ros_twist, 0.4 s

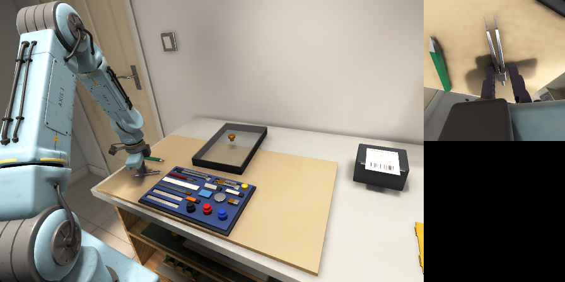R 456 225 31, 1 0 -100, -83 -56 0, 23. Base. Camera 16 -402 499, 72 50 -48, 51 -85 -12

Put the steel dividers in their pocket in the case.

twist: {linear: {x: 0.000, y: -0.001, z: -0.002}, angular: {x: 0.00, y: 0.00, z: 0.00}}
gripper: {position: 0.000}
cmd_vel: {linear: {x: 0.000, y: 0.000}, angular: {z: 0.000}}
